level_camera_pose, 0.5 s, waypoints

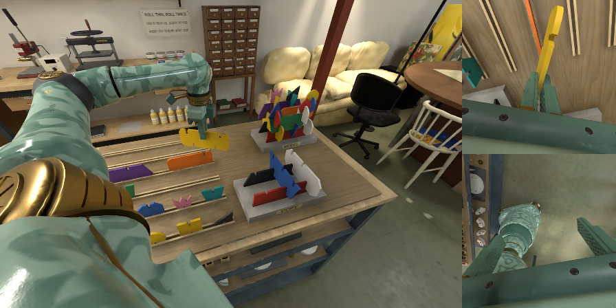R 413 229 -88, 0 100 0, 69 0 -72, 110. L -95 356 511, 0 100 1, 19 -1 98, 5. Base. Head 46 41. Camera 522, 0 66 76, 100 0 0
R603557228500600500569500428110 L476589378500600501519499598005 B500500500 E500500

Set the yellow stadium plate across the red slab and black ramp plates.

L503585357501600501579499562000
